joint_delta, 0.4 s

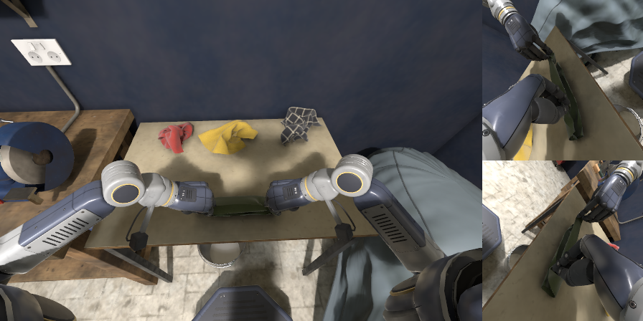R joints 72 45 -85 124 72 -83 -51, 350 -122 889, 23 -1 -97, -1 100 -1, 0, tips 14 45 123, 25 44 124, 4 51 127, -13 47 122, -27 49 109. L joints 65 62 -94 124 76 -64 -39, 355 92 894, 23 0 -97, -1 100 0, 0, tips 15 -48 122, 22 -58 126, 4 -49 124, -13 -49 121, -27 -50 109. Torso joints 545. Base. Head -3 50. Camera 110 -4 1402, 64 -3 -77, -5 -100 0

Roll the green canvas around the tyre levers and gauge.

R655456343551419559428500t503515493i495492496m500491495r500500500l500500500 L588457377555370562483501t502485493i498513496m500503498r500500500l500500500 T501 B500500500
